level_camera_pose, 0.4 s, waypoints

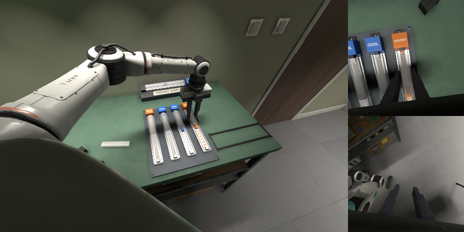R 441 345 -116, 0 100 0, 91 0 -43, 38. L 94 459 450, 0 100 0, 97 0 26, 28. Base. Head 30 46. Camera 498, 0 72 70, 100 0 0
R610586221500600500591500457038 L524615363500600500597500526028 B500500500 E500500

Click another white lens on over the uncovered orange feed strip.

L522616363500600500597500526000
